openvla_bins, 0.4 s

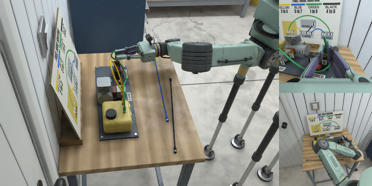R -84 -156 1221, -95 19 -25, -31 -70 64, 9. Base. Camera 845, 5 -71 -70

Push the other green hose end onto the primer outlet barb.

127 132 132 128 128 128 0 128 128 128
